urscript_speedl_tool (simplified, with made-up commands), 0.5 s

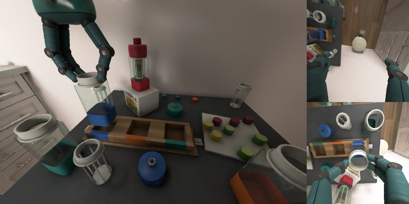R -138 69 219, 0 100 -1, -99 1 15, 39, tips 0 -28 145, 12 28 146, -12 28 146. L -399 -62 268, 0 100 1, -100 0 5, 126, tips 0 75 145, 12 -74 147, -12 -74 147. Base. Head 4 33. Camera 255, 0 55 84, 100 0 0

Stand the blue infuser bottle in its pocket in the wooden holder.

right: speedl(in_tool([0.001, 0.003, 0.011, 0.00, -0.02, 0.00]), a=5)
right: rq_move(206)
right: set_thumb([0.000, 0.000, 0.000])
right: set_index([0.000, 0.000, 0.000])
right: set_middle([0.000, 0.000, 0.000])
left: speedl(in_tool([0.000, 0.000, 0.000, 0.00, 0.00, 0.00]), a=5)
left: rq_move(0)
left: set_thumb([0.000, 0.000, 0.000])
left: set_index([0.000, 0.000, 0.000])
left: set_middle([0.000, 0.000, 0.000])
set_base([0.000, 0.000, 0.000])
set_head([0.00, 0.00])
